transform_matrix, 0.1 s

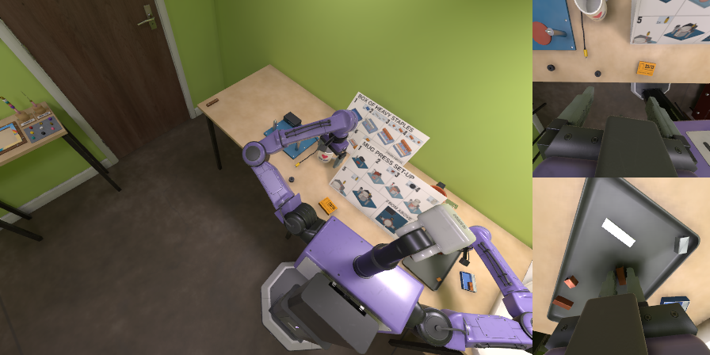R 515 -303 26, 0 0 -100, 57 -82 0, 21. L 369 330 310, 0 0 -100, -26 -97 0, 94. Base. Camera -278 152 1145, 40 31 -86, 67 -74 5
right matrix: 0.825 0.565 -0.002 0.515 0.565 -0.825 -0.003 -0.303 -0.003 0.001 -1.000 0.026; gripper: 0.021
left matrix: 0.966 -0.260 0.003 0.369 -0.260 -0.966 0.001 0.330 0.003 -0.002 -1.000 0.310; gripper: 0.094
base: 0.000 0.000 0.000

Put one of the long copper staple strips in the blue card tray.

right matrix: 0.825 0.565 -0.002 0.515 0.565 -0.825 -0.002 -0.303 -0.003 0.001 -1.000 0.026; gripper: 0.010
